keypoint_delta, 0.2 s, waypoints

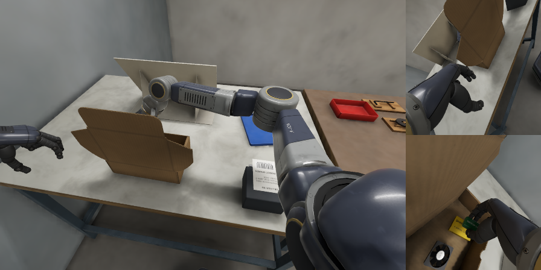R -220 471 428, 1 100 0, -100 1 -6, 25, tips 15 25 124, 24 65 126, 6 65 125, -10 42 56, -22 42 51. L -444 400 295, 1 100 0, -73 0 -69, 61, tips 15 -9 124, 24 -84 125, 6 -84 125, -10 -40 66, -21 -39 59. Base. Head -26 45. Camera 1333, 0 71 71, 100 0 0

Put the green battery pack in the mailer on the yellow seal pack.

R500528500485500500514500502t501514497i499492498m500494498r500500500l501500500 L500500500t500500500i500500499m500500500r500500500l500500499 B500500500
